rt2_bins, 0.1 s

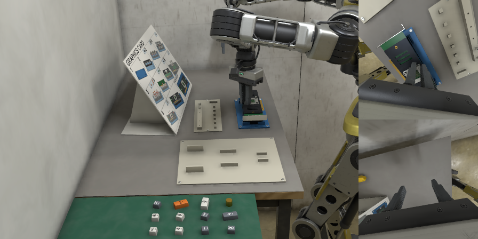R 560 -214 121, 0 0 -100, -88 -48 0, 67. L 364 107 64, 0 1 -100, 97 -25 0, 13. Base. Camera -186 1391 722, 48 -75 -46, -86 -51 -7

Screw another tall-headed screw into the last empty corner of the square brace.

0 128 128 128 128 128 128 101 128 128 128 128 128 87 255 128 128 128
